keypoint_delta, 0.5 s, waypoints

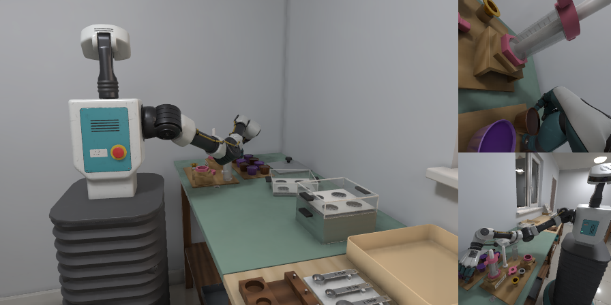R 30 476 1764, 9 91 41, -88 -12 46, 30, tips 15 15 124, 15 77 125, 6 44 71, -10 40 63, -21 39 57. Base. Camera 521, 0 25 97, 100 1 0

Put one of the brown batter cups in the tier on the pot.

R530425491506498493542501494t501509499i501491499m500500494r499500494l500500496 B500500500
